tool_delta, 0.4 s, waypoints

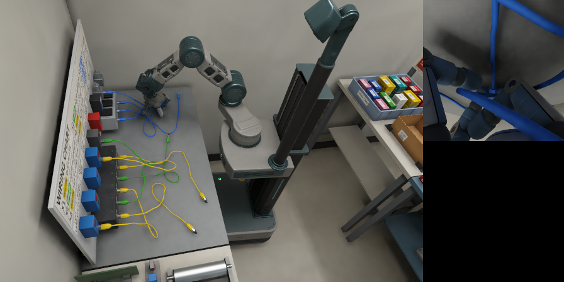R -175 1087 1113, 17 91 39, -40 -30 87, 33, tips 0 -31 128, -24 0 98, 0 21 155, -21 0 155. Base. Camera 1916, 7 77 63, 100 -10 0

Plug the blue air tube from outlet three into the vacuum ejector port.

R495505490500500500485t500500500i500500500m500489494r511500494 B500500500
